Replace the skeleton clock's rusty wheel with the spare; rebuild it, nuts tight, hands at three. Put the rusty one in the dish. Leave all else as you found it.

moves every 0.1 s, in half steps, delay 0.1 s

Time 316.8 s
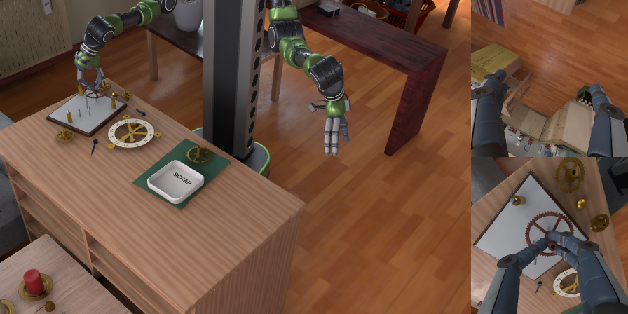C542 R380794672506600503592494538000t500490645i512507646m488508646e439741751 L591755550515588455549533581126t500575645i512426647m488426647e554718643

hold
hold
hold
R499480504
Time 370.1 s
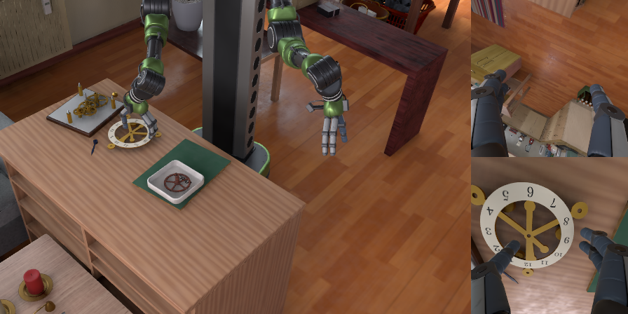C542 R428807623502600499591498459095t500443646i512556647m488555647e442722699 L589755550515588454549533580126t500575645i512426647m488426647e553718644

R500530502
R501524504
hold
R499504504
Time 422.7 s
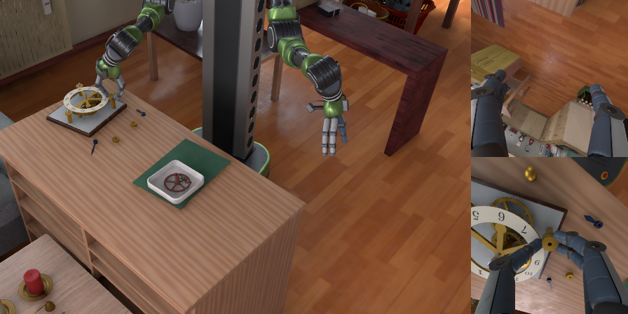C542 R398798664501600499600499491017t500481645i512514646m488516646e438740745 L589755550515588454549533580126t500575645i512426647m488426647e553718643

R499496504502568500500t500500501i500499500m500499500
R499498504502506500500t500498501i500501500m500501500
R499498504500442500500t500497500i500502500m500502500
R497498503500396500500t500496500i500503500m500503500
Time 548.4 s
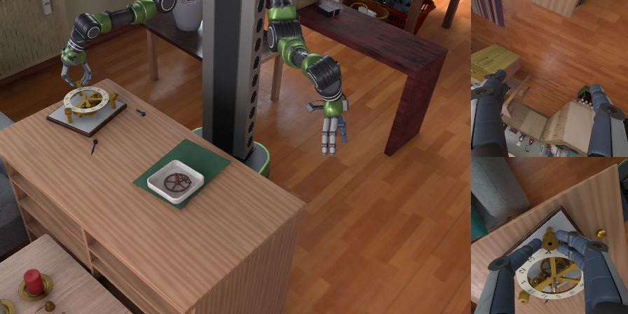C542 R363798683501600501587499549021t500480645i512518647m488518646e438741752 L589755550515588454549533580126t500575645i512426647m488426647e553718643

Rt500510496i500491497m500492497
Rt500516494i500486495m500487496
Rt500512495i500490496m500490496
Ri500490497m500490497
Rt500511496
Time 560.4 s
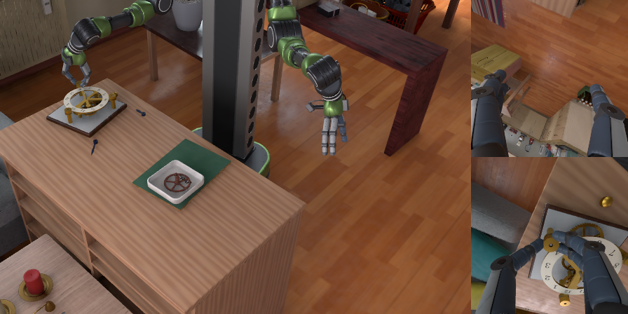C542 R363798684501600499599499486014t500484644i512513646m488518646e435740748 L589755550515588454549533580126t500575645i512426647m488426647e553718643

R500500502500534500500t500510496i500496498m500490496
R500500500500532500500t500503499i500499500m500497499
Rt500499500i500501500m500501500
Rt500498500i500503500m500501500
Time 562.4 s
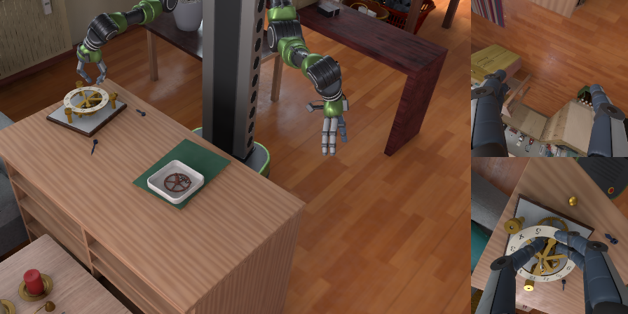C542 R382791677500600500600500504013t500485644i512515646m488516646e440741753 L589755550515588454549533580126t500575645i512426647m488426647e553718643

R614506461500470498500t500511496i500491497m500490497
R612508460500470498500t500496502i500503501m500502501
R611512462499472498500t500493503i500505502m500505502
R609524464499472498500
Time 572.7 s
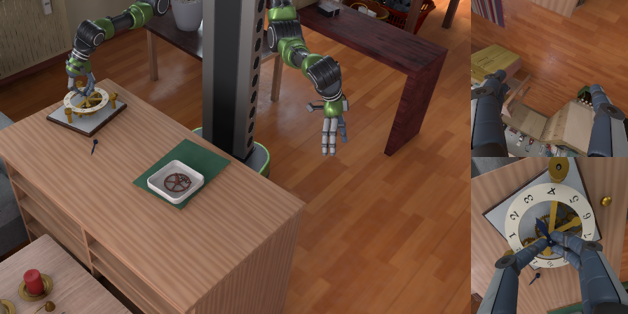C542 R373794660503600503580496560004t500489644i512510646m488510646e433740742 L589755550515588454549533580126t500575645i512426647m488426647e553718643

hold
R501502504
R501506504
R501508504
R499512504
R499514504
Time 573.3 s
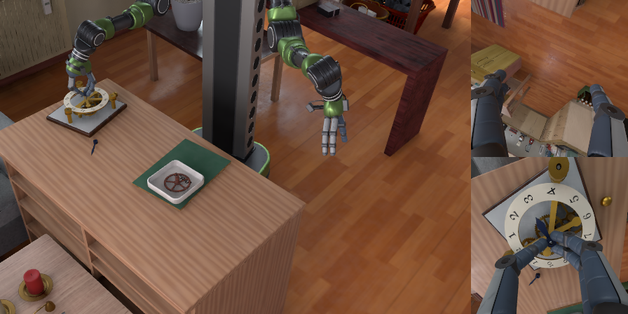C542 R373794660502600503580496560004t500489644i512510645m488510646e433740742 L589755550515588454549533580126t500575645i512426647m488426647e553718644

R499518504
R499516504
hold
hold
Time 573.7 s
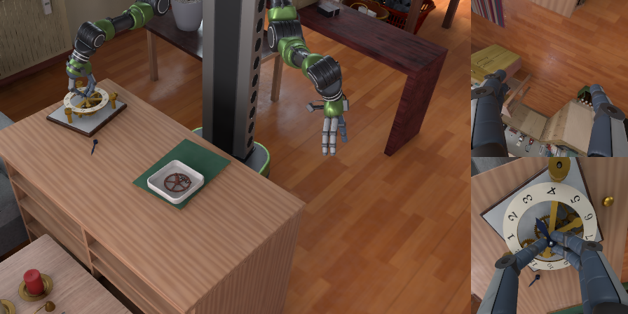C542 R373796660503600503580496560004t500489644i512510645m488510646e433740742 L589755550515588454549533580126t500575645i512426647m488426647e553718643

hold
hold
R499512504
R499516504
R499518504
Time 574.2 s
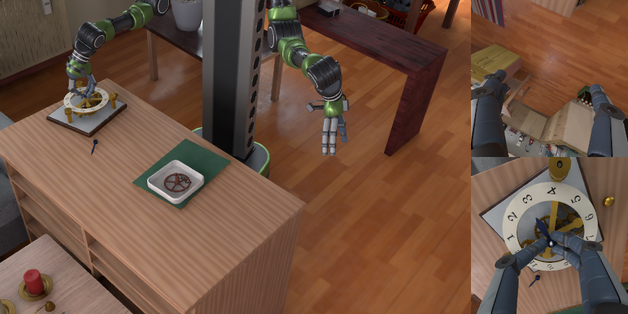C542 R373796660503600503580496560004t500489644i512510645m488510646e433740742 L589755550515588454549533580126t500575645i512426647m488426647e553718643

R499518504
hold
R499512504
hold
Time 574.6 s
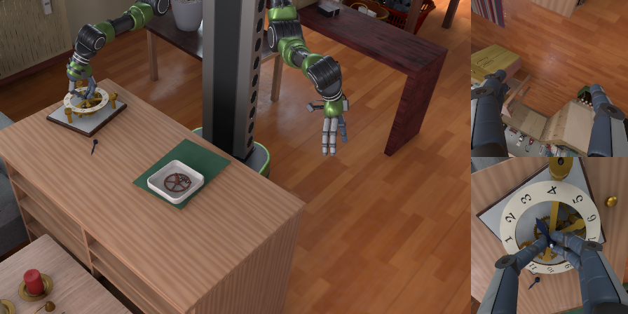C542 R373798660503600503580496560004t500489644i512510645m488510646e433740742 L589755550515588454549533580126t500575645i512426647m488426647e553718643

hold
hold
R499502504t500507497i500494498m500494498
R499498504t500503499i500498499m500498499
Rt500499500i500501500m500501500
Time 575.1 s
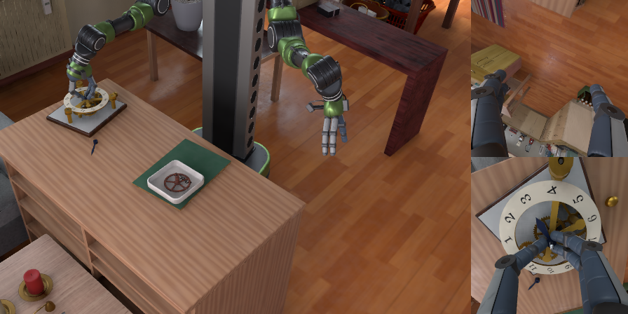C542 R373798660503600503580496560004t500488644i512510646m488510646e433740742 L589755550515588454549533580126t500575645i512426647m488426647e553718643

Rt500498500i500502500m500502500
Rt500497500i500502500m500502500
R501500502t500498500
hold
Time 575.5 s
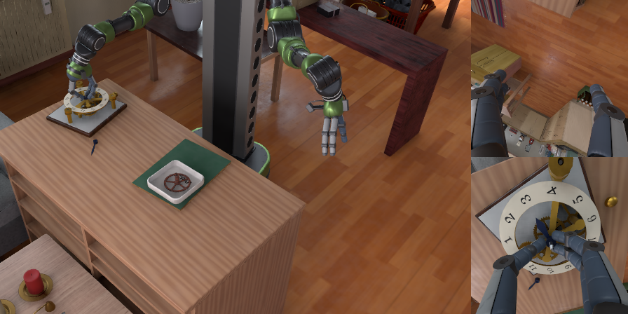C542 R373798661503600503580496560010t500485645i512513646m488513646e433740742 L589755550515588454549533580126t500575645i512426647m488426647e553718643

Rm500501500
Ri500501500m500502500
hold
R498494501t500499500i500502500m500502500
R498492501t500502501i500498501m500497501
R499492504t500503501i500497501
Rt500504500m500496500
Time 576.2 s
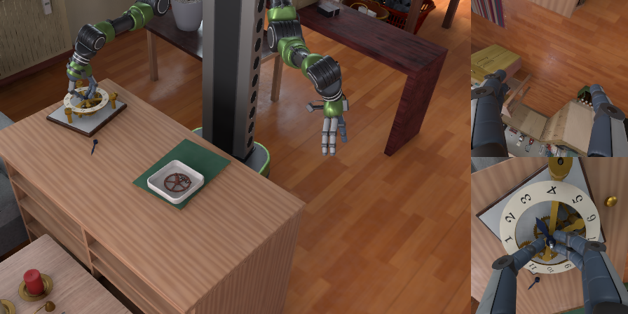C542 R374798660503600503580496560012t500485645i512514646m488515646e433740742 L589755550515588454549533580126t500575645i512426647m488426647e553718643

Rt500505500i500495500m500494500
R500500502t500501500i500494500m500494500
Ri500497500m500499500
Rt500506497i500497498m500496498
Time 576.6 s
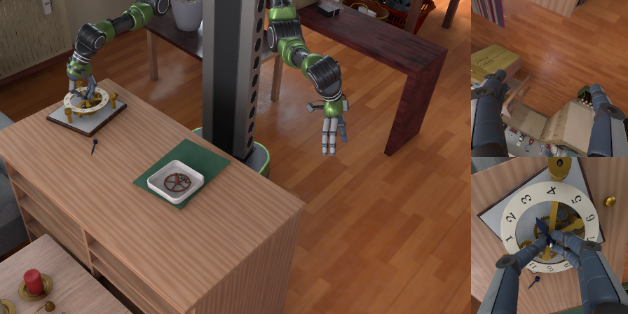C542 R374797661503600503580496560006t500487646i512510647m488510648e433740743 L589755550515588454549533580126t500575645i512426647m488426647e553718644

Rt500511495i500494496m500493496
hold
hold
Rt500508497i500493498
Rm500493497
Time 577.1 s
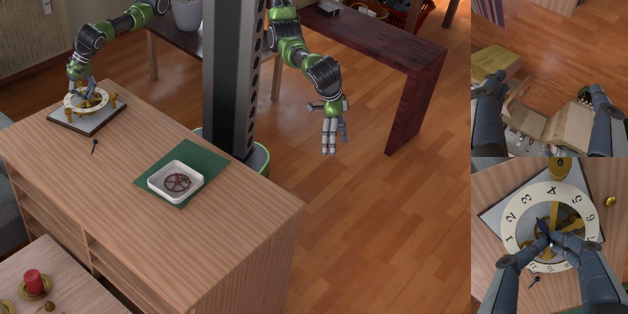C542 R374797660503600503580496560003t500489645i512510647m488510646e433740742 L589755550515588454549533580126t500575645i512426647m488426647e553718643

hold
Rt500509497i500493497
hold
R500504502
R500508502
R500512502
R499514504t500510495i500491496m500491496
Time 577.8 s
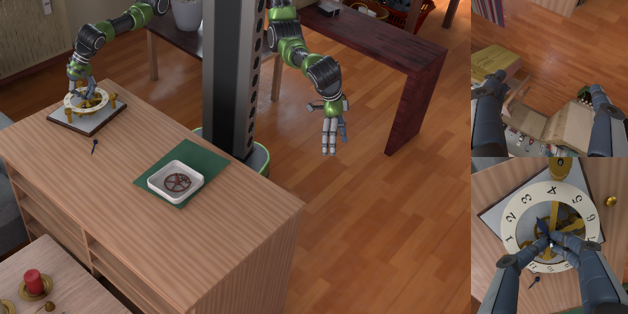C542 R373797660503600503580496560003t500489645i512510646m488510646e433740742 L589755550515588454549533580126t500575645i512426647m488426647e553718643

Rt500511495i500490496m500490496
hold
hold
hold
R501504504
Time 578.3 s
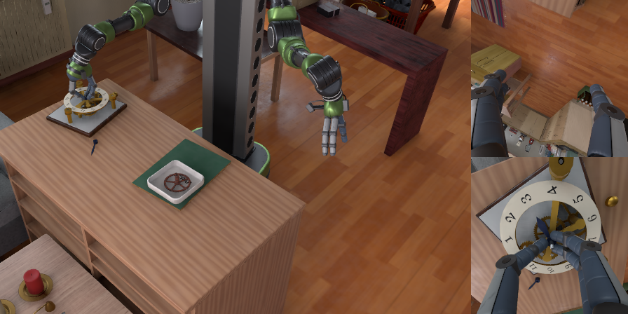C542 R373798660502600503580496560003t500489645i512510646m488510646e433740742 L589755550515588454549533580126t500575645i512426647m488426647e553718643

R501498504t500508497i500493497m500493497
Rt500503499i500498499m500498499
Rt500499500i500501500m500501500
Rt500498500i500502500m500502500
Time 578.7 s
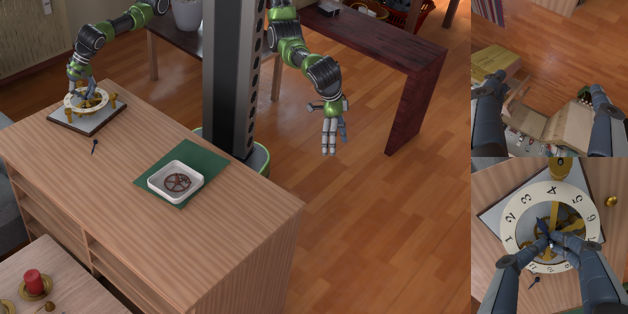C542 R373798660503600503580496560004t500489645i512510646m488510646e433740742 L589755550515588454549533580126t500575645i512426647m488426647e553718643

Rt500497500i500503500m500503500
Rt500497500i500504500m500504500
Rt500497500
hold
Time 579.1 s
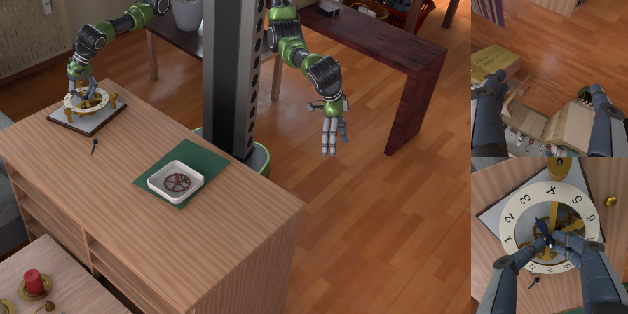C542 R374798661503600503580496560010t500485645i512513646m488513646e433740743 L589755550515588454549533580126t500575645i512426647m488426647e553718644

R498496501i500502500
R498480501m500501500
R500460500t500499500m500501500
R505450487498504500500m500501500
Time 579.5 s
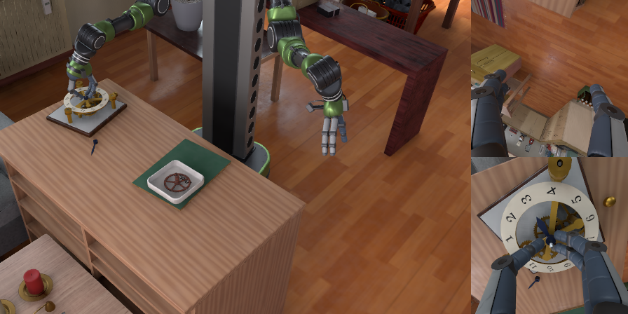C542 R373797661503600503580496560014t500484645i512516646m488515646e433740742 L589755550515588454549533580126t500575645i512426647m488426647e553718643

R514454468498506500500
R522476439500510502500
R530498415500514502500
R536520398500516502500
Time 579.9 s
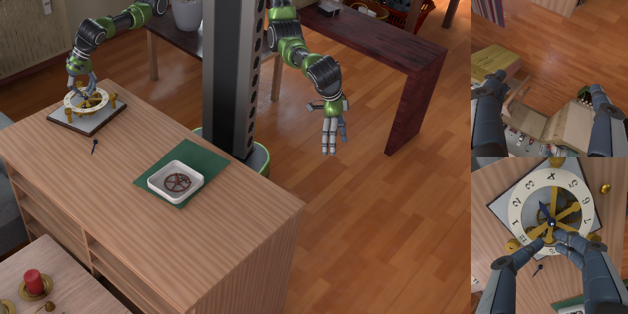C542 R376789655502600502582497558016t500483645i512516646m488516646e432739739 L589754550515588454549533580126t500575645i512426647m488426647e553718643

R539534392498516501500
R541542393498516501500
R541546395498516501500
R537546402498516501500
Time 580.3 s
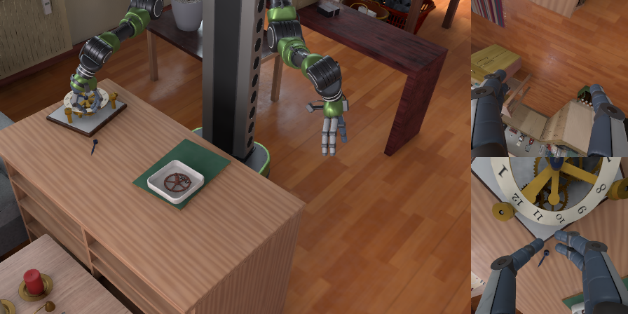C542 R384796634502600502588498548016t500483645i512516646m488516646e429735724 L589755549515588454549533580126t500575645i512426647m488426647e553718643

R533544411498514501500
R525540436496510499500
R515534460498506500500
R508522485
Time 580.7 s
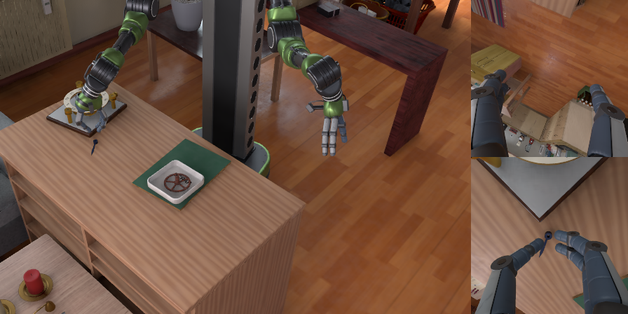C542 R389804618501600501591498541016t500483645i512516646m488516646e427727707 L589755549515588454549533580126t500575645i512426647m488426647e553718644

hold
hold
R499498504498500500500
hold
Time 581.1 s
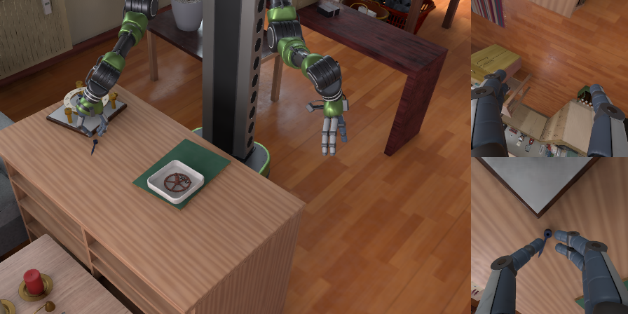C542 R390806617501600501592499540016t500483645i512516646m488516646e427725704 L589755550515588454549533580126t500575645i512426647m488426647e553718644

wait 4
R499498504
hold
hold
R496512501
R492526498500500502500
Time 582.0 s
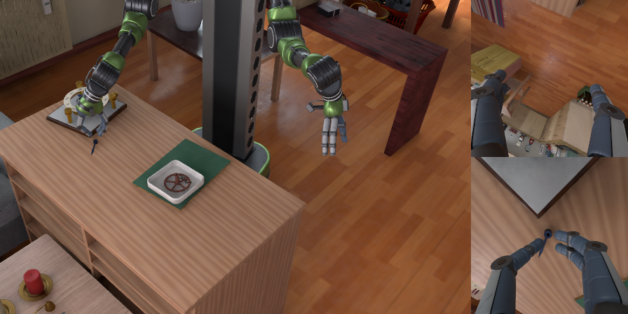C542 R390806617501600500592499540016t500483645i512516646m488516646e427725704 L589755550515588454549533580126t500575645i512426647m488426647e553718644

R492538500
R496542501
R498534501500498500500
R499524504
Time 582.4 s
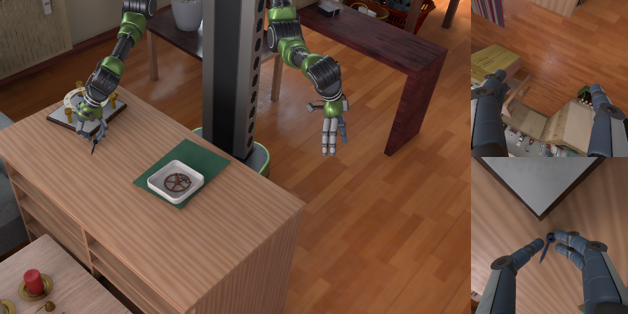C542 R389812616501600500592499540016t500483645i512516646m488516646e426722700 L589755550515588454549533580126t500575645i512426647m488426647e553718644

R499512504
hold
Rt500501500i500499500m500499500
Rt500504499i500496499m500496499
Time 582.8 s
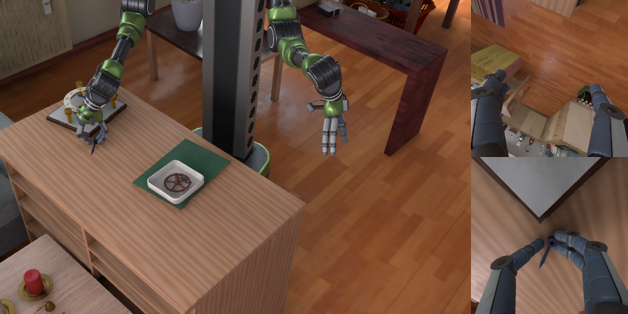C542 R389815616500600500591500541015t500483645i512516646m488516646e425720698 L589754550515588454549533580126t500575645i512426647m488426647e553718644

Rt500507497i500494498m500494498
Rt500507498
hold
hold
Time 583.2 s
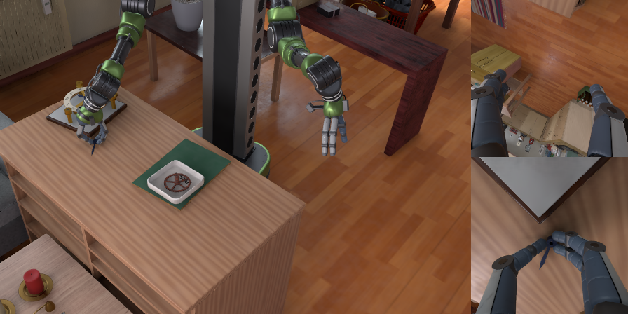C542 R389815616501600500591499541007t500488643i512512645m488512645e425720698 L589755550515588454549533580126t500575645i512426647m488426647e553718644

Ri500497500m500497500
hold
hold
R499484506
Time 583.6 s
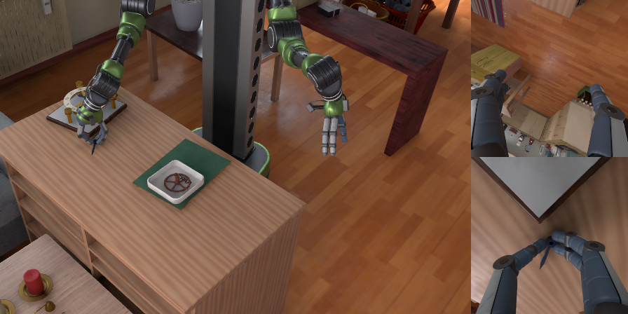C542 R389815616501600500591499541007t500488643i512512645m488512645e425720698 L589755550515588454549533580126t500575645i512426647m488426647e553718644

R498460508500502500500
R494424519500506500500t500504499i500496499m500496499
R489402539500510500500
R481400565500518500500
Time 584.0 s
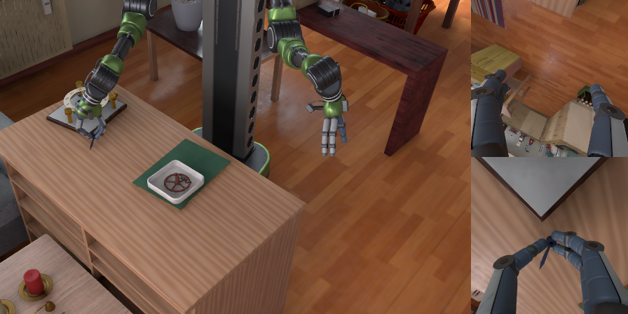C542 R388807618500600500592499539006t500488644i512511645m488511645e426724703 L589755549515588455549533580126t500575645i512426647m488426647e553718644

R473412588500524500500t500505499m500496499
R465432605500530500500i500496499
R463448615500534498500t500505498
R460462620500536498500t500505498i500495498m500495498
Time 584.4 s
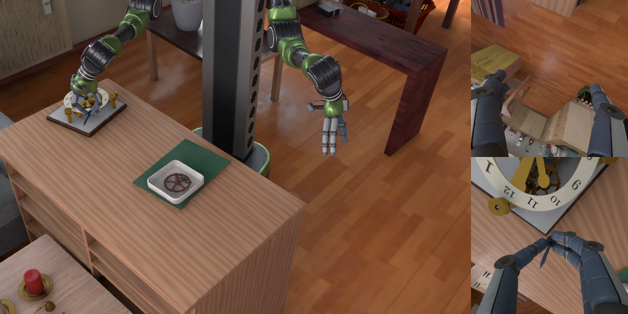C542 R383792633500600500597500525006t500488644i512511646m488511646e428732718 L589755550515588454549533580126t500575645i512426647m488426647e553718644

R459472622502536499500
R461480616502534500500t500505498
R466488603502530500500
R477502573502520500500
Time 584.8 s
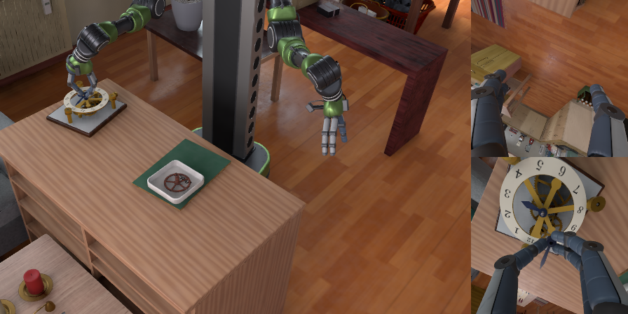C542 R376787654501600500600499503005t500489644i512511646m488511646e430737731 L589755550515588454549533580126t500575645i512426647m488426647e553718644

R486516544502512500500
R493516521
hold
R499502504
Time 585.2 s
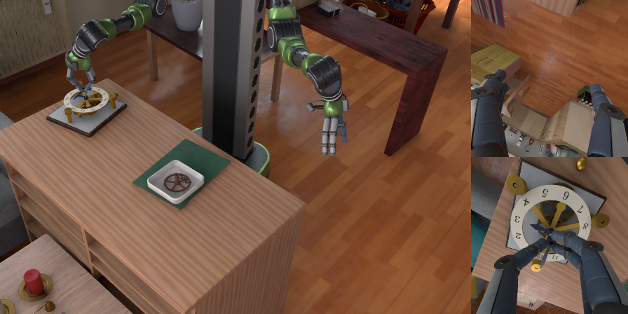C542 R373789661501600500600499496005t500489644i512511646m488511646e431739736 L589755550515588454549533580126t500575645i512426647m488426647e553718643

hold
hold
R500502502498502500500
R500506502493506496500
R500510502491508494500
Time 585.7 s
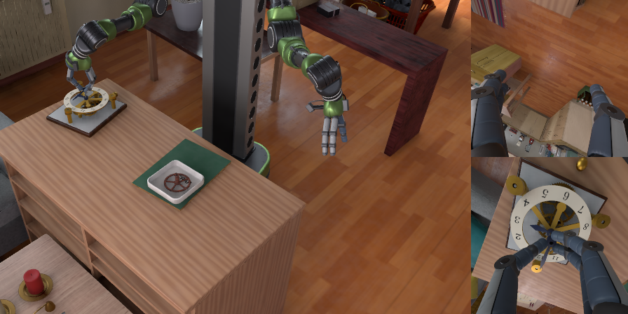C542 R373789661501600500600499495005t500489644i512511646m488511646e431739737 L589755550515588454549533580126t500575645i512426647m488426647e553718644

R499512504491506494500
R500512502495504497500
R500512502
R498510501
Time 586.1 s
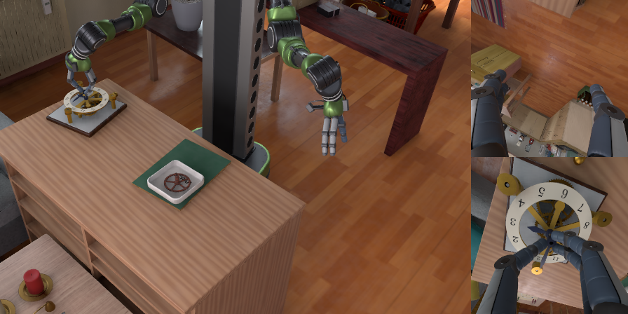C542 R373792661504600495600496492005t500489644i512511646m488511646e431739738 L589755550515588454549533580126t500575645i512426647m488426647e553718644

R500510502
R500510502
R500510502
R499508504
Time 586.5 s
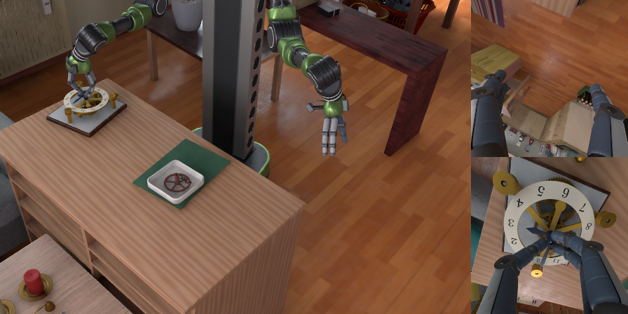C542 R373794661504600495600496491005t500489644i512511646m488511646e431739738 L589755550515588454549533580126t500575645i512426647m488426647e553718644

R499498504
hold
hold
hold
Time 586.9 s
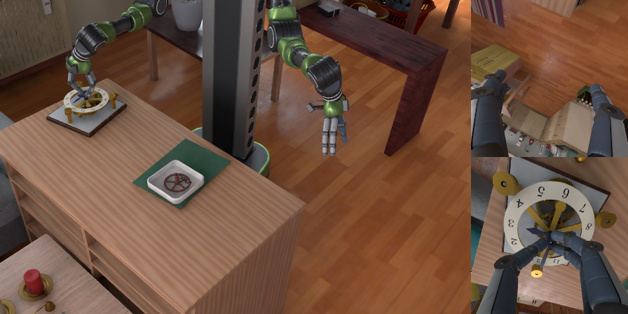C542 R373794661504600495600496491005t500489644i512511645m488511646e431739738 L589755550515588454549533580126t500575645i512426647m488426647e553718644

hold
hold
hold
hold
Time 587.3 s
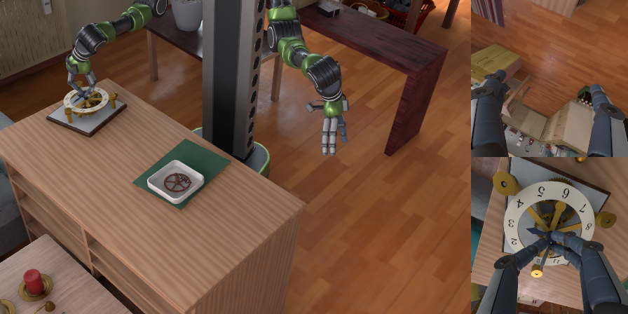C542 R373794661504600495600496491005t500489644i512511645m488511646e431739738 L589755550515588454549533580126t500575645i512426647m488426647e553718643

R498498501
hold
hold
hold
R499500504
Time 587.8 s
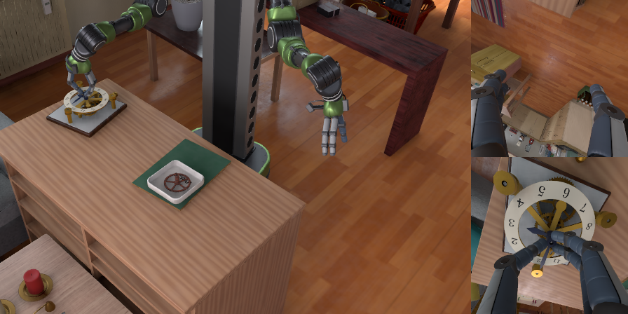C542 R373794661504600495600496491005t500489644i512511645m488511646e431739738 L589755550515588454549533580126t500575645i512426647m488426647e553718644

R499502504
R499504504
R500506502
R500506502
R500504502
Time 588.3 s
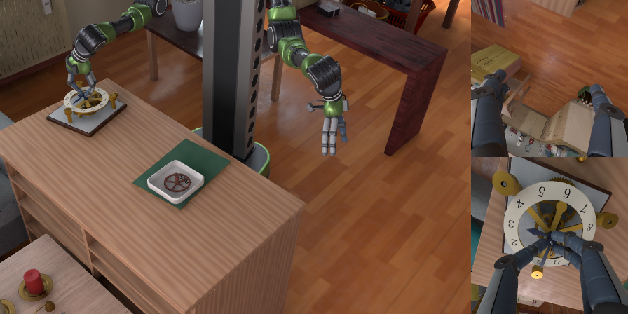C542 R373795661504600495600496491005t500489644i512511645m488511646e431739738 L589755550515588454549533580126t500575645i512426647m488426647e553718644

hold
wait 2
R500502502
R500506502
R500510502
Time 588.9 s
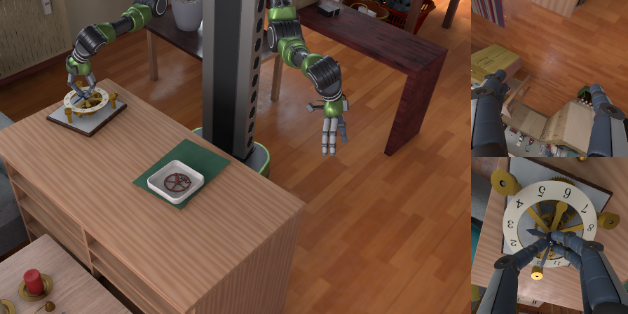C542 R373795661504600495600496491005t500489644i512511645m488511646e431739738 L589755550515588454549533580126t500575645i512426647m488426647e553718644

R499510504
hold
hold
R500500502
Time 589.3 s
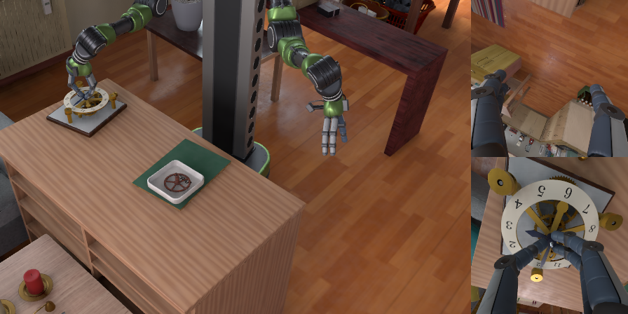C542 R373796661504600495600496491005t500489644i512511645m488511645e431739738 L589755550515588454549533580126t500575645i512426647m488426647e553718644

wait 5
R499500504t500503499i500497499m500497499
Rt500501500i500499500m500499500
Rt500499500i500501500m500501500
Rt500498500i500503500m500503500
Rt500497500i500503500m500503500
hold
Ri500502500m500502500
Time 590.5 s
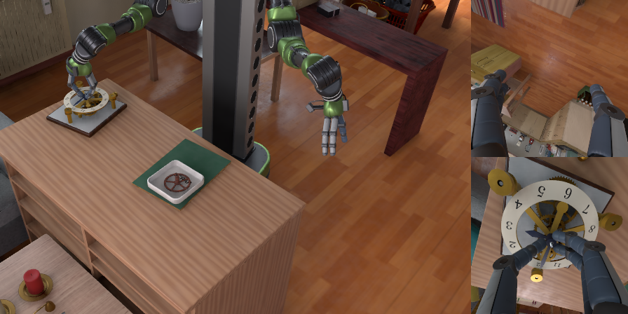C542 R373796661504600495600496491010t500486644i512513645m488514646e431739738 L589755550515588454549533580126t500575645i512426647m488426647e553718644

Rt500498500i500502500m500502500
R500492502t500497501i500503501m500503501
R501474504t500497501
R507460512t500494501i500506501m500505501
